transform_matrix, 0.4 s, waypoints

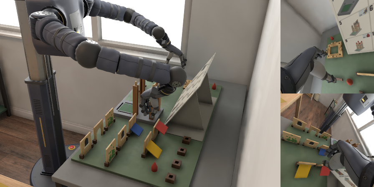R 532 -343 167, 0 1 -100, -85 53 1, 16, tips 15 32 124, 21 62 125, 4 62 125, -13 63 122, -28 65 109. L 600 239 134, 0 -1 -100, -97 -26 0, 88, tips 15 5 125, 21 -97 127, 4 -99 125, -12 -100 122, -28 -100 105. Base. Camera 648 -1292 784, -14 87 -48, 99 17 2
right matrix: -0.530 -0.848 -0.004 0.532 -0.848 0.530 0.010 -0.343 -0.006 0.009 -1.000 0.167; gripper: 0.016; thumb: 0.015 0.032 0.124; index: 0.021 0.062 0.125; middle: 0.004 0.062 0.125; ring: -0.013 0.063 0.122; little: -0.028 0.065 0.109
left matrix: 0.261 -0.965 -0.002 0.600 -0.965 -0.261 -0.007 0.239 0.006 0.004 -1.000 0.134; gripper: 0.088; thumb: 0.015 0.005 0.125; index: 0.021 -0.097 0.127; middle: 0.004 -0.099 0.125; ring: -0.012 -0.100 0.122; little: -0.028 -0.100 0.105
base: 0.000 0.000 0.000

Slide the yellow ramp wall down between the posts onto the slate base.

right matrix: -0.124 -0.992 -0.003 0.535 -0.992 0.124 0.004 -0.404 -0.004 0.003 -1.000 0.122; thumb: 0.015 0.031 0.124; middle: 0.004 0.063 0.125
left gripper: 0.089; thumb: 0.015 0.006 0.125; index: 0.021 -0.101 0.125; middle: 0.004 -0.100 0.125; ring: -0.012 -0.101 0.122
